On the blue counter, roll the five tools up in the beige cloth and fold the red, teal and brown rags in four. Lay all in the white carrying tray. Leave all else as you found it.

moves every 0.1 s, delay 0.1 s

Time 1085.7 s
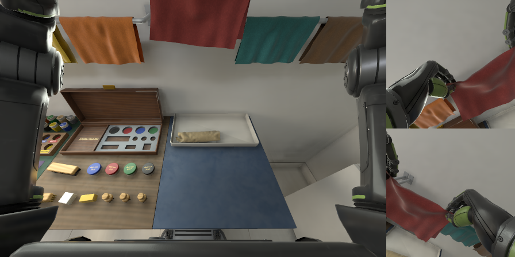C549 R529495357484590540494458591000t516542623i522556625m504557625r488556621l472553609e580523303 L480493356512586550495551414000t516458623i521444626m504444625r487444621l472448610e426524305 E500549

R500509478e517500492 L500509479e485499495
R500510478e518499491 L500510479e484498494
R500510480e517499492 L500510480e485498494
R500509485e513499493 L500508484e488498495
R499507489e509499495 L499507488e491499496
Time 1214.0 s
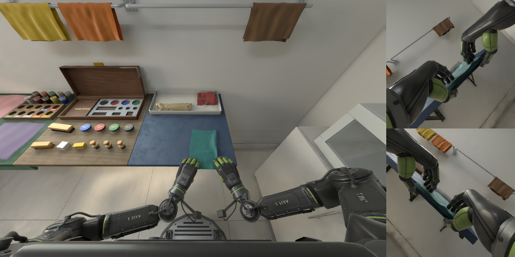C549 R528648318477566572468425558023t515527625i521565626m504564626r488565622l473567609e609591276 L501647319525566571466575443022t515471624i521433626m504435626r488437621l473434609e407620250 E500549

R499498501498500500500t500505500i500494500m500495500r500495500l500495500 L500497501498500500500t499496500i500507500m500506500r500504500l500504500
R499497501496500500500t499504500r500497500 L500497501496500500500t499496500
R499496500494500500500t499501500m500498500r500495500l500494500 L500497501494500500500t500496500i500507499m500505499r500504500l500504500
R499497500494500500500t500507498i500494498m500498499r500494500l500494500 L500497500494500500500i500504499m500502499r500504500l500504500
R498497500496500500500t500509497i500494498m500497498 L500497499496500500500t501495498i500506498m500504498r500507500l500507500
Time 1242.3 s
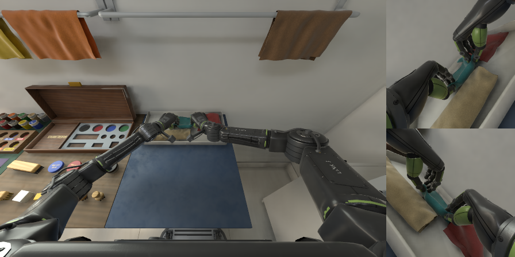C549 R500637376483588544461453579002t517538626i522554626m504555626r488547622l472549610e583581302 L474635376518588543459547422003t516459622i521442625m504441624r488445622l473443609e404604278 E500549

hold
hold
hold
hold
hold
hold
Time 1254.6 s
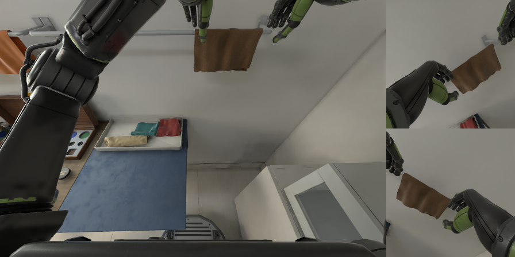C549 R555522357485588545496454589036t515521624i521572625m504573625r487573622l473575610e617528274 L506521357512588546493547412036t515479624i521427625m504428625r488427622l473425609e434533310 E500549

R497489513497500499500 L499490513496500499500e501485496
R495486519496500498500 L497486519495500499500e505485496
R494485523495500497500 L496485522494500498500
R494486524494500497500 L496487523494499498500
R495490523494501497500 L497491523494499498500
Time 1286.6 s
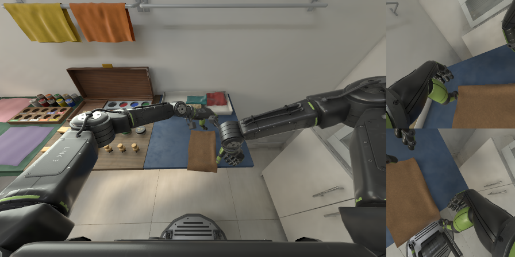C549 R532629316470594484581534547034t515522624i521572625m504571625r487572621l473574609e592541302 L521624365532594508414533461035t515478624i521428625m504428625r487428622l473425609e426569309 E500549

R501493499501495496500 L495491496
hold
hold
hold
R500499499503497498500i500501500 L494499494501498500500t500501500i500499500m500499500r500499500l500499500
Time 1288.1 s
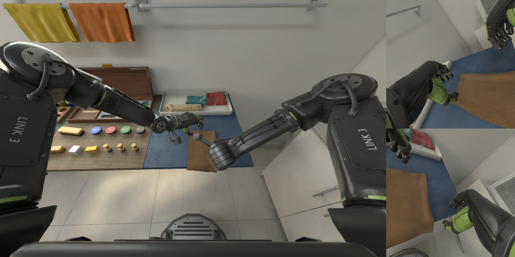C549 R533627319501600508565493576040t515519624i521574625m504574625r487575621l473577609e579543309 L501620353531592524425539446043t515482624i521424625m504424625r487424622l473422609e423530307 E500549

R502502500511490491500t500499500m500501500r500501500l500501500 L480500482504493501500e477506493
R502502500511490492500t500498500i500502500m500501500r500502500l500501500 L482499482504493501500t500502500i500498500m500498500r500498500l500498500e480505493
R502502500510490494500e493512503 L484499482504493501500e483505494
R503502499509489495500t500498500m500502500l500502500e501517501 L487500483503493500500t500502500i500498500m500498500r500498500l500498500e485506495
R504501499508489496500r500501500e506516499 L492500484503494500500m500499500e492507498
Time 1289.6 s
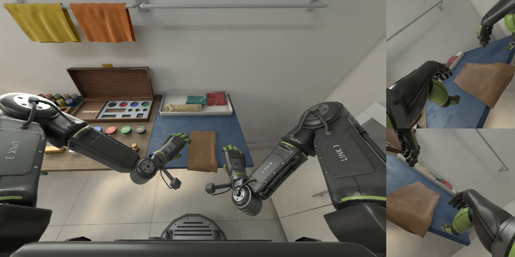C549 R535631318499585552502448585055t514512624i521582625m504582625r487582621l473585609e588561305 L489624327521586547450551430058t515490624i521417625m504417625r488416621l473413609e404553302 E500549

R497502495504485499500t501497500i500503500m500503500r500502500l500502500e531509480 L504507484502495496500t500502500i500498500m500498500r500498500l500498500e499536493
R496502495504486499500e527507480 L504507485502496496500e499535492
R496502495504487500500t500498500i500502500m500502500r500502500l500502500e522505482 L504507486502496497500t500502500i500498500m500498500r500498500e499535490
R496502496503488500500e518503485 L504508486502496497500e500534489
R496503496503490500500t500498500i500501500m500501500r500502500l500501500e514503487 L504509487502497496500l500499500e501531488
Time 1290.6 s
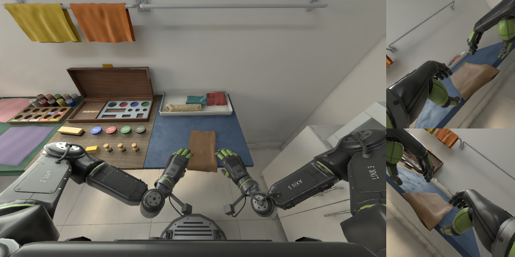C549 R530634315477578558467438571064t515507624i521586625m504586625r487587621l473589609e608568290 L492633315524579556466561428065t515493624i521414625m504413625r487413621l473411609e403586293 E500549

R496511497503499501500e499517495 L501515497502500499500e498517487
R495516496503500500500e497523494 L500518497503500500500e500516489
R495519496503500500500e497525491 L501519497504500500500
R497521497503500500500e498525489 L501519498504500500500
R499519498503500500500t500501500i500499500m500499500r500499500l500499500e498522489 L501517498503500500500t500499500m500501500r500501500
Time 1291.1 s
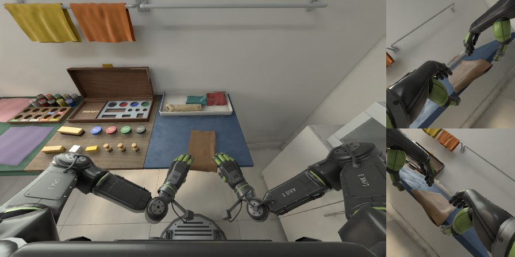C549 R527642313475575561466434567065t515507624i521586625m504586625r487587621l473589609e607579287 L494641314524576561467565431065t515493624i521414625m504413625r487413621l473411609e405595288 E500549

R499516498504500500500e498519490 L501515499504500500500
R499513498504500500500t500502500i500498500r500498500l500498500e497516492 L501512499505500500500t500498500i500501500r500502500l500502500
R499511499503500500500t500507500i499496500m500499500e497513493 L501509499505500500500t501493500i499504500m500501500
R499508499503500500500t500501500i500498500e498511494 L500507499504501500500t500498500i500501500
R500504499i500500501 L500503500i500501500m500502500l500502500
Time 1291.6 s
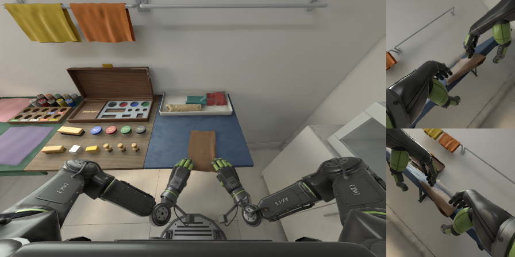C549 R527651313475571566466430563060t515510624i521584625m504585625r487585621l473587609e606588282 L494649314524571566467570437061t515490624i521415625m504414625r488414621l474415610e408600286 E500549

Rt500498500i500501500 Lt500502500l499497499
hold
Ri500499500
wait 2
Ri500498500 L498500500
R500500500
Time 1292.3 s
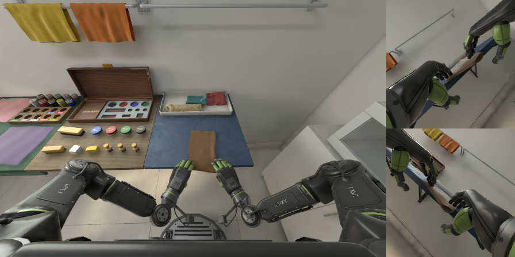C549 R527651313475570567466429562061t515509624i521585625m504585625r487585621l473586609e606590281 L494650314525570567467571438060t515490624i521416625m504416625r488415621l474417611e409600286 E500549

hold
Ri500498500
Ri500497500
hold
Rt500501500m500499500r500499500l499499500 Lt500499500i500502500m500501500r500501500l499494498
R500500500502501500500t500503500r500494500l499495500 Lt500496500r500506500l499502498
R499500501504501500500t500508500i499495500m500498500e499506495 L500499500501499500500t500491500i500505500m500502500r500506500
R498500502506500500500t500502500i500498500m500499500e500509492 L501498500502499500500t500497500i500502500m500501500r500505500
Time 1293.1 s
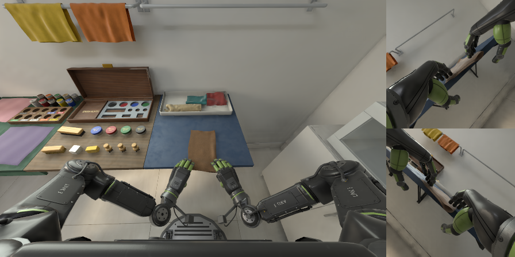C549 R527652313476568569467427560058t515511624i521585625m504584625r487581621l472583609e606590281 L494650315525570568467571438057t515488624i521416625m504416625r488418622l474418610e409600286 E500549

R499500503508500500500t500505500i500496500m500498500r500497500l500498500e500511490 L502498500502500500500t500494500i500505500m500503500r500503500l499502499
R499500503509500500500t500502500i500495500m500495500l500498500e499512490 L502498500502500500500t500499500i500505500m500505500r500503500
R499499503509500500500t500503500r500497500l500497500 L502497500503500500500t500498500i500505500m500505500r500503500l500502500
R499499502507500500500t500503500i500495500m500495500r500497500l500497500 L501497500503500500500t500497500i500505500m500505500r500504500l500503500
R498499501505500500500t500504500i500495500m500495500r500496500l500496500 L501497500502500500500i500505500m500505500r500504500l500504500
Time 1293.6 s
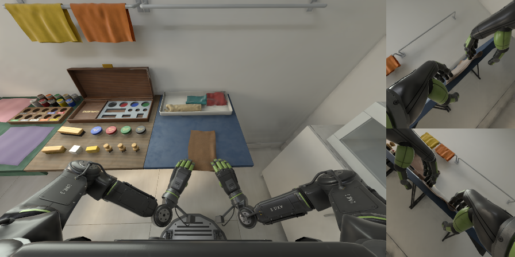C549 R527652316476557578467419549048t515517624i521580625m504579625r487577621l472579609e605596277 L495649315524566571467574442046t515482624i521422625m504422625r488424622l473422609e410601286 E500549

R498498501503500500500t500504500i500495500m500495500r500496500l500496500 L501497500t500497500i500505500m500505500r500505500l500505500
R499497501t500504500i500495500m500495500r500496500l500496500 L501497500501500500500t500497500i500505500m500505500r500504500l500505500
R499497501t500504500i500495500m500495500r500497500l500497500 L501497501t500497500i500505500m500505500r500504500l500504500
R499497501t500504500i500495500m500495500r500497500l500497500 L501497501t500497500i500505500m500505500r500504500l500504500
R499497500499500499500t500504500i500495500m500495500r500497500l500496500 Lt500497500i500505500m500505500r500504500l500503500
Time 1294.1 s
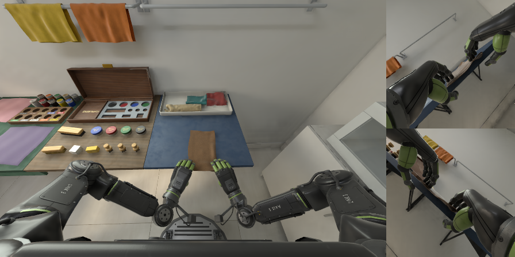C549 R526651316475554580467417546035t515523624i521574625m504571625r487571621l472573609e604597277 L496648316524565572467575443033t515478624i521429625m504430625r488431622l473429609e411601286 E500549

R499497500t500504500i500495500m500496500r500496500l500496500 L500497500t500496500i500505500m500505500r500504500l500504500
R499496500497500500500t500504500i500494500m500495500r500495500l500495500 L500497500i500505500m500505500r500503500
R499496500495500500500t500504500i500494500m500495500r500495500l500496500 L501498500i500502500m500501500r500505500l500505500
R498495499493500500500t500504500i500494500m500495500r500495500l500495500 L501498500499500500500t500494499i500504499m500502499r500505500l500505500
R498495499491500500500t499500500i500493500m500495500r500496500l500496500 L500497501t500496500i500506500m500505500r500503500
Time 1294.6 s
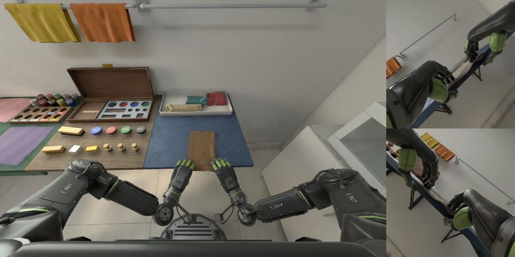C549 R526649317476559577467420550024t516528625i521568626m504565626r487564621l472567609e605595277 L496647316524565572467575443024t515473624i521434626m504435626r488437622l473435609e411601287 E500549

R499495500491500500500i500493500m500494500r500496500l500496500 L500496501498500500500m500505500r500502500l500503500
R499496500491500500500t500502499i500497499m500499499r500495500l500495500 L501496501496500500500t499498501i500505500m500505500r500503500l500503500
R499496500492500500500t501509498i500495498m500498498r500495500l500495500 L500497500494500500500t499497501i500506500m500504500r500503500
R499496500494500500500t501514496i500492497m500496498 L500496499494500500500t500495500i500506500m500504500r500504500l500503500
R498496499496500500500t501514497i500492498 L501497499496500500500t500494500i500507500m500506500r500505500l500504500
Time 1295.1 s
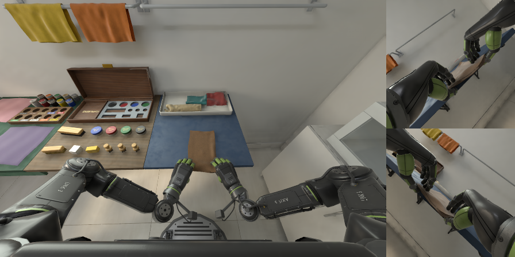C549 R525647317476571567467429563012t516534623i521561625m504561625r487557622l472559609e608590277 L496646317524570567467571437012t515468625i521440626m504441626r488442622l473440609e409599287 E500549

R498496499t500508498i500495499 L501497499t500494500i500509499m500506500r500505500l500504500
R499497500t499500500i500499500m500500501l500499500 L500497499t500494499i500509498m500506499r500505500l500504500
R500497500i500499500m500500501r500498500l500498500 L499498499t500493499i499506498m500507499r500505500l500504500
R500497499t499500500 L499498499t500492499i499504498m500507499r500505500l500504500
R500497499 Li499503499r500504500l500504500
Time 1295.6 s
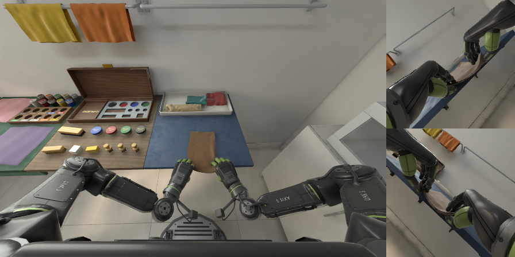C549 R525646316476572565467431565004t516539622i521557624m504558625r487555622l472557609e609589277 L497644316524572565467569436001t515463625i521446626m504448626r488450622l473446609e409598288 E500549

R499497499 L500499499i500504499m500503499l500504500
R499497499m500499500l500499500 L500498499t501489497i499507498m501505498
Lt501488496i499508497m501505497
Lt501487495i499508497
Ri500499500r500499500 L499499499t501486495i500509497m500506497
Rt500501500 Lt501485495
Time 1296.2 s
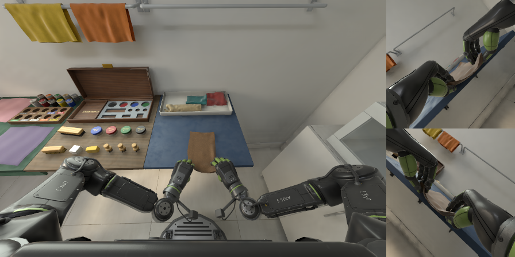C549 R525645316476572565467431564003t516539622i521557624m504557625r487554621l473556609e610589277 L497644316524572565467569436000t515461625i521447626m504449626r488453622l473451609e409598288 E500549

Lt501484495i499510497m501506497
Lt501483494m501506497
Rm500499500 Lt502482494i498511496
Rt500501500l500499500 Lm501507497
R500498500 L499499500499501500500t502481493
R500496501498500500500t500502500i500499500r500499500 L499496502498504499500
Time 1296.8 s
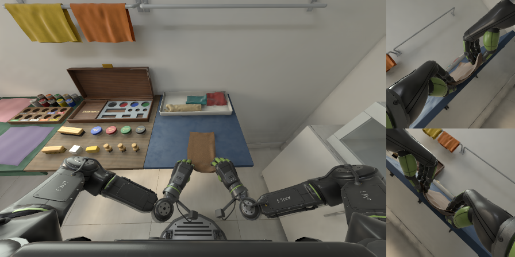C549 R525645316476572565467431564002t516539623i521556624m504556625r487553621l473555609e610589277 L497644316524572565467569436000t515461625i521447626m504450626r488453622l473451609e409598288 E500549

R500493503496500500500 L499494504498506499500
R500492505496500500500i500499500m500499500 L499492505497507499500
R499491507496500500500t499505499i499498500r500499500l500499500 L499490507497507498500t501487496i500507497m500505497
R499491507495500500500m500499500 L499491508497507498500t501488496e490480507
R500490506494500500500r500499500l500499500 L499492506496507498500t501487495i500508497
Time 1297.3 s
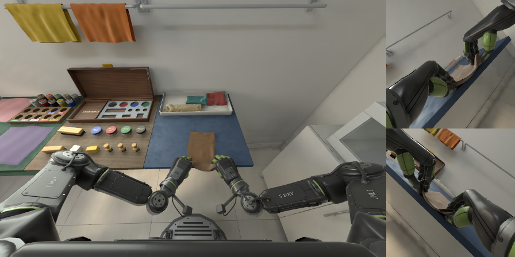C549 R525643318476576560467435569000t516540623i521555625m504555625r487552621l473554609e611585278 L497641318532574559462567436000t515462625i521448626m504450627r488453622l473451609e404591290 E500549

R500491506494500500500i500498499m500498499r500499500l500498500 L499491505495507498500t501489497i500507498m500504498
R500491505494499500500r500499500 L499491505495506498500
R500491506493499499500r500499500 L499491506495505499500
R500490507493500499500m500499500 L499491507494504499500
R500490507492500500500 L499491508494504498500
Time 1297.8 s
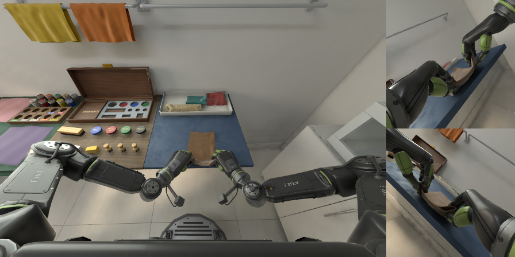C549 R525638321476583550466444576000t515541623i521555625m504554624r487551621l473552609e614579279 L497637321540578548456562435000t515461626i522447626m503451626r488453622l473451609e399581292 E500549

R500491506492500500500e502484506 L499491507493504498500
R500491507491500500500e501482507 L500491507492504498500
R500491507491500500500e501483506 L500491507492504498500
R501491508491500500500e500482506 L499492509492503499500
R501492508491500500500e500482506 L500493509492502499500
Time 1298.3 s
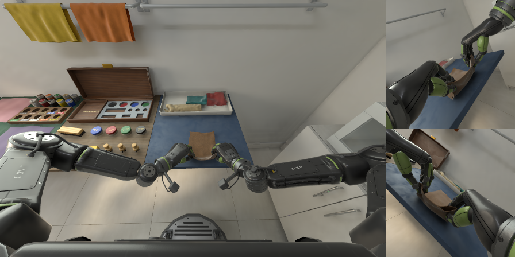C549 R525634325476590536466457584000t515540623i521555625m504554625r487550621l473552609e615570282 L497632325546582533454555430000t515461626i522447626m503451626r488453622l473451609e395572293 E500549

R501492509491500500500e498483506 L500492509491501499500
R500492509490500500500 L500493509491501499500
R500492510490500499500 L500493510491501499500
R501493511490500499500 L501493510491500499500
R501494511490500500500 L501493511490500500500e507478509
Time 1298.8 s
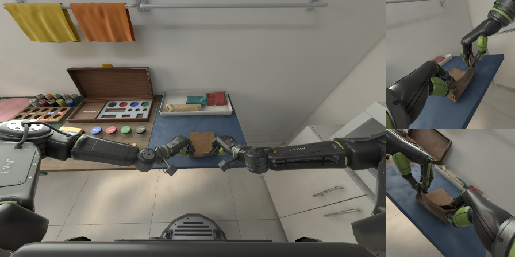C549 R525631330476595519466473590000t515540623i521555625m504554625r487550621l473552609e614560285 L497629330549585518453543423000t515461626i522447626m503451626r488453622l473451609e395564295 E500549

R501494512490500500500 L501494512490500500500e514468514
R501494512490500500500e495488506 L500495512490500500500e518465514
R500495512489500500500t500504499i500497500 L500496513489500501500
R501496512489500500500t500503499e485472514 L501496513489500501500e519473510
R501497513490500499500t500504499i500497499e484473514 L501498513490500501500e521475510
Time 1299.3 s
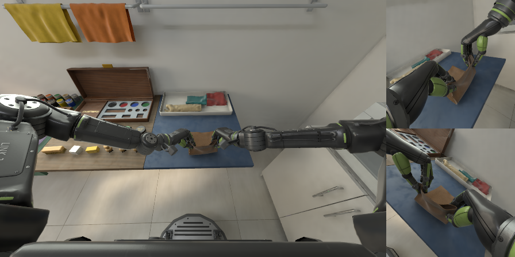C549 R526629336476597500466491594000t515540623i521555625m504554625r487550621l473552609e611552289 L498627336549587501453528416000t515461626i522447626m503451626r488453622l473451609e402550301 E500549

R501498513490500499500t501506498i500496498m500498499r500499500e486485511 L500499513490500502500e522478509
R500500513490500500500t501504499i500497499m500499500e487490510 L500499513489499503500
R501502513490500500500e487493510 L501501513489498504500
R501502513490501500500e487497510 L501502514489498505500
R500502514491501500500l500499500e488505510 L501502514489498505500
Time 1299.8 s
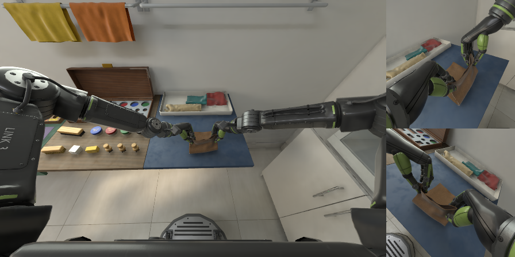C549 R526628343476595482466510594000t515541623i521555625m504554625r487549621l473552609e603542295 L498627343546587483453508412000t515461626i522447626m503451626r488453622l473451609e413538305 E500549

R500503513491500500500m500498499e493513507 L501502513489498505500
R500504512491500500500e493518507 L501504512490498505500
R500503509492500500500e493513506 L501503510492498504500
L500501505
hold
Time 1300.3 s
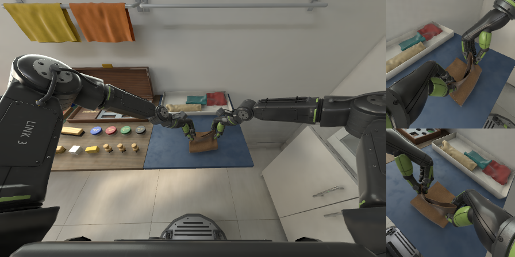C549 R527631349476591466467526591000t515541624i521555625m504553625r487549621l473551609e599548299 L499629349540586467457486411000t515461626i522447626m503451626r488453622l473451609e425535308 E500549

R499499498
hold
hold
R500502504497500500500 L500502505497500502500e506505502
R500505509494500500500 L500505511494499505500e513510505
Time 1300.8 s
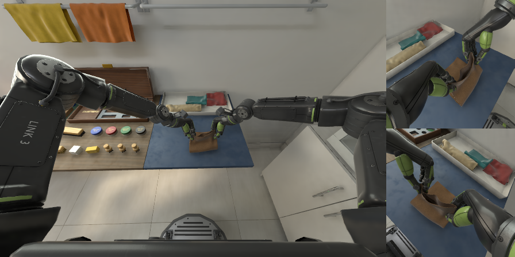C549 R527631350476591465467526591000t515541624i521555625m504553625r487549621l473551609e599548299 L499629350540586467457486411000t515461626i522447626m503451626r488453622l473451609e425535309 E500549

R500508512492500500500t500504499 L500508516492499506500e517514506
R499508513492500500500 L500508517491499506500e519518507
R500508513492500500500 L500508516491498506500e517521506
R500506511493500500500 L500507514493498506500e515522505
R499506508494500500500 L500507511494499505500e515522504
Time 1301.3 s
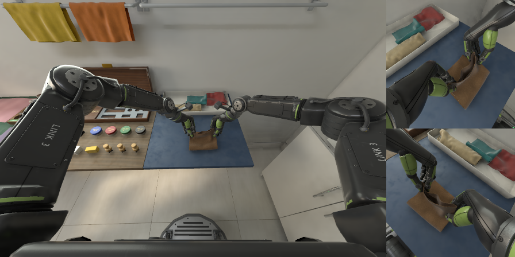C549 R527635356476585453467538586000t515541624i521555625m504553625r487549621l473551609e591555303 L499633358532583455461468413000t515461626i522448626m503451626r488453622l473451609e433542311 E500549

R499506506495500500500 L499506508495499504500e513520503
R499505505495500500500 L499506506495500503500
R499505505496500500500 L500505506496500503500
R499505505496500500500 L500505506497499502500
R500505503496500500500 L499505505497499502500
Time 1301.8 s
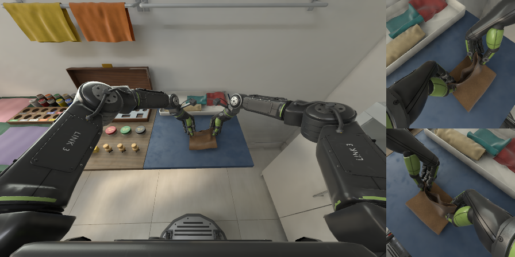C549 R527638360476579444466547582000t515541624i521555625m504553625r487549621l473551609e584561306 L498637363526580447465456417000t515461626i522448626m503451626r488453622l473451609e440552312 E500549

R499502502 L499504503497500502500e510519499
R499502501498500499500 L500502502498500502500e509516499
Le504511499
hold
R500498499
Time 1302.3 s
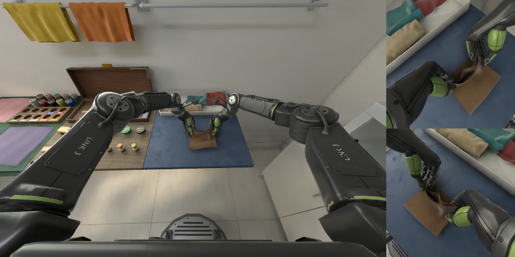C549 R527640361476576440467552579000t515541624i521555625m504553625r487549621l473551609e579564308 L499639365524579443467452419000t515461626i522448626m503451626r488453622l473451609e444558312 E500549

hold
hold
L499499499
hold
R499498499
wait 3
R500498498m500499500 L499498497t500490497i499506498r500499500
R500497497t500500499i500500499m500502500r500504500l499505500 L498497497t500494498i499502499m501499499r500496500l499496500
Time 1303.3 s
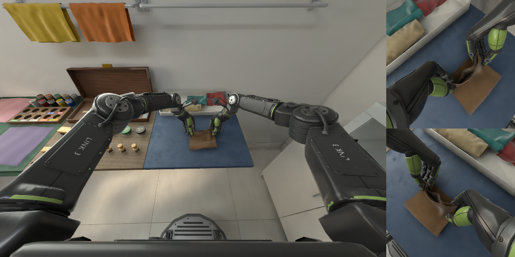C549 R527640361476577440467551579000t515541624i521555625m504553625r487549621l473551609e579564308 L498639365524579443467452419000t515461626i522448626m503451626r488453622l473451609e444559312 E500549

R501496497t500495500i500503500m500505500r500508500l499507500 L498496497t500502498i499493500m501492499r500494499l499492501
R501496497501500500500t500492501i500506500m500507500l500510500 L498496497501500500500t500500499i499497499m500494499r500492500l500493500
R501497497t500492501i500506500m500507500r500509500l500507500 L499497496t500508499i500488500m500488500r500492500l500490500e494501499
R501497497t500493500i500506500m500506500r500509500l500507500 L499497496501500499500t500506500i500495499m500494500r500492500l500494500e493502499
R500497496t500495500l500506500 L498497496502500499500t500508500i500494499m500493500r500491500l500492500e493502501
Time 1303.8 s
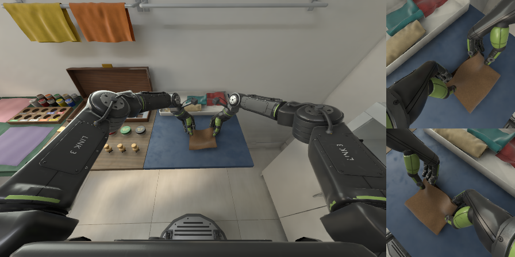C549 R527639361476577441467551579011t515534624i521560625m504560625r487558621l472561609e581562307 L498638364524579444467453418006t515463624i521442626m504443625r488444621l473442609e441557312 E500549

R500496498501500500500t500495500i500505500m500504500r500506500l500506500 L498496498502500500500t500505500i500497499m500496500r500492500l500493500e495501500
R501497499502500500500r500503500l500504500 L498498498503500500500t500505500i500496500m500495500r500494500l500494500e496501501
R501497501503500500500t500496500i500504500m500504500r500504500l500504500 L499497500505500500500t500505500i500495500m500495500r500495500l500495500e494500500
R501497503505500500500r500502500 L498497502507500500500e492498499
R501497505506500500500t500496500i500503500m500504500r500504500l500504500 L498498504508500500500t500504500i500496500m500496500r500496500l500496500
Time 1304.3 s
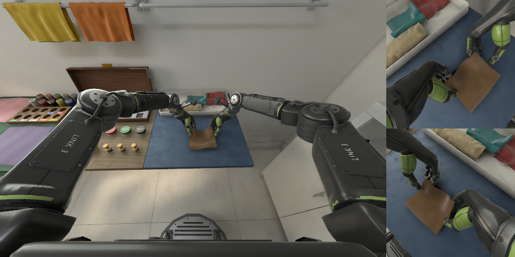C549 R528638361476578443467549581025t515527624i521567625m504566625r487567621l472569609e583561307 L497637364524582448467457416024t515473624i521434625m504433625r488433621l473431609e437556312 E500549

R501497506506500500500 L498498504509500500500e493500500
R501497506507500500500t500495500i500505500m500505500r500505500l500505500 L498498504509500500500t500505500i500496500m500496500r500495500l500495500e491502499
R501497506509500500500r500503500 L497497504510500499500m500497500r500497500e489502499
R501496505510500500500t500495500i500505500m500505500r500504500l500504500 L498496504511500500500t500505500i500495500m500496500r500496500l500495500e490498498
R502495504511500500500l500503500 L497495503512500500500m500497500l500497500
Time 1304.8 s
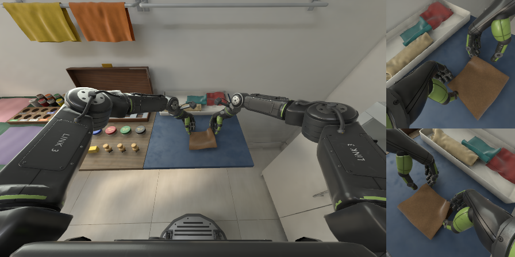C549 R529637365476585454466537586036t515521624i521573625m504573625r487573621l473575609e586560306 L496637367524590463467472410036t515479624i521428625m504428625r487427621l473425609e431554311 E500549

R503493502513500500500r500502500 L498493501512500500500m500497500r500498500l500498500
R502489497513500500500e514485494 L498489497511500500500e493484498
R501486493512500500500i500501500r500501500l500501500 L499486493511500500500t500501500r500499500l500499500e495480498
R501483490512501500500 L498483489511500500500e495476497
R500481488512500500500 L499481486510500499500e489481495
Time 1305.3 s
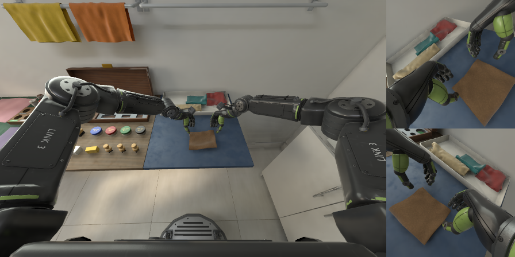C549 R530634366476594474466517593043t515518624i521576625m504576625r487576621l473578609e593553302 L495633369524596483467492406043t515482624i521424625m504424625r487424621l473422609e427545310 E500549

R500482489510500500500e513486491 L500482487508500499500e482497495
R499486491508500500500e512497491 L499485490506500500500e479507495
R499491495e507500495 L499491495504500500500
Re502503499
R500499499500500500500
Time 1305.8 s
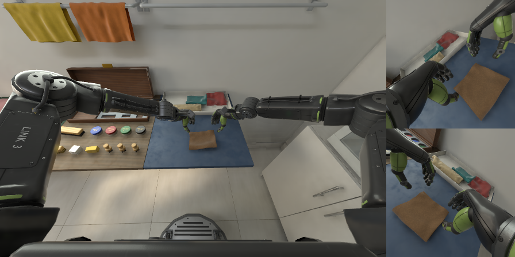C549 R530626363476597490466502594043t515518624i521576625m504576625r487577621l473579609e600546298 L495625364524597497467505406043t515482624i521424625m504424625r487424621l473421609e419542308 E500549

hold
hold
hold
hold
hold
R499498498 L499498498
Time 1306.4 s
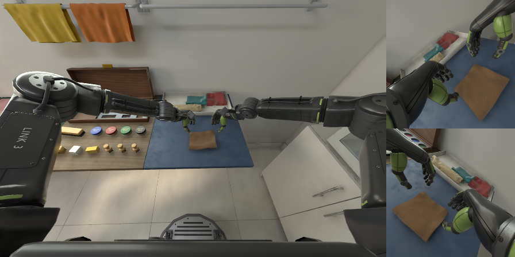C549 R530626362476597490466502594043t515518624i521576625m504576625r487577621l473579609e601547298 L495626364524597497467505406043t515482624i521424625m504424625r487424621l473421609e419543308 E500549

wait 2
R499499499
hold
R499500496501499499500t500503500i500499500r500499500l500499500 L500500495500501501500m500501500l500501500
R499500491502498498500t501507499i500497500m500499500 L500500489500502502500
R499500487503497497500t500501500i500499500m500500501r500498500l500498500 L501499483501503503500t500497500i500501500r500502500l500502500
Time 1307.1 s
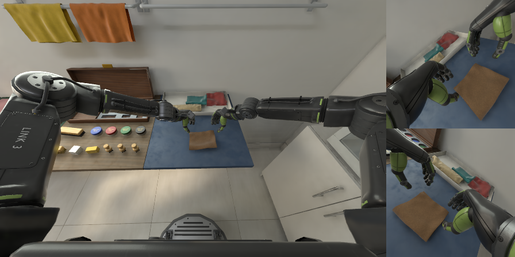C549 R530627362477597490466501594043t515519624i521576625m504576625r487576621l473578609e601547297 L495626364524597497466505406043t515482624i521424625m504424625r487424621l473421609e419542308 E500549

R498500485503496497500t500505500i500497500m500498500 L502499479501504503500t501492499i500503500m500501500
R498501484503496497500t500499500i499500500m501500500l500498500 L502500478501503503500t500498500i500500501r500502500l500502500
R498502485503497497500t500505500i500497500m500498500r500499500e502500498 L501501479501502502500t500495500i500503500m500503500
R498502486t500497500i500499500 L501502481500502501500t500501500i500501500m500501500r500501500
R498503486501500499500 L501502483t500495499i500504499m500502499e500500500
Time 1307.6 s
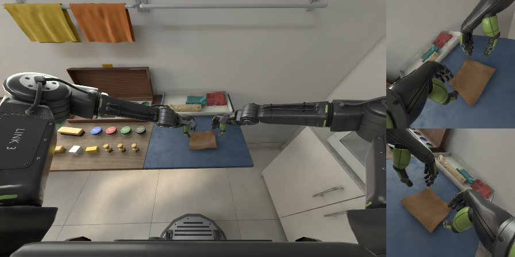C549 R529627355482598494460498592036t515523624i521573625m504575625r487574621l473576609e603547295 L496626354518598497461505408037t515478624i521426626m504426625r487426621l473424609e415543307 E500549

R498503487502500500500t500497501m500499500r500499500 L502502485t500503500i500501500m500501500r500501500e498503500
R499505487 L502505486i500500501e498506500
R498507488 L501507486500500500500i500499501m500500501
R498507489501500500500 L501506487501500500500
R498507490l500499500 L501507489l500501500
